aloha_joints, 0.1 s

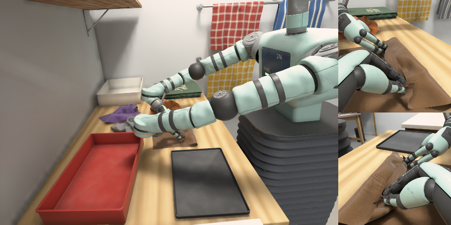R joints 68 31 -60 45 161 -118 -14, 477 -126 805, -71 1 -71, 1 100 0, 0, tips 13 34 105, 19 41 105, 5 42 106. L joints 78 9 -66 20 163 -115 -18, 481 -2 804, -71 1 -71, 1 100 0, 0, tips 11 -33 106, 18 -41 105, 4 -43 106. Torso joints 210. Base. Camera 551 714 1258, -4 -90 -43, -100 7 -5
[1.368, 0.161, -1.146, 0.353, 2.846, -2.006, -0.321, 0.00, 0.011, -0.033, 0.106, 0.018, -0.041, 0.105, 0.004, -0.043, 0.106, 1.188, 0.549, -1.039, 0.786, 2.811, -2.056, -0.240, 0.00, 0.013, 0.034, 0.105, 0.019, 0.041, 0.105, 0.005, 0.042, 0.106, 0.210, 0.000, 0.000, 0.000]

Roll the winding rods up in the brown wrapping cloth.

[1.378, 0.121, -1.140, 0.267, 2.853, -2.037, -0.344, 0.00, 0.016, -0.066, 0.091, 0.015, -0.022, 0.094, 0.004, -0.032, 0.100, 1.167, 0.529, -0.980, 0.769, 2.771, -2.088, -0.223, 0.00, 0.016, 0.064, 0.090, 0.015, 0.022, 0.095, 0.004, 0.031, 0.100, 0.210, 0.000, 0.000, 0.000]
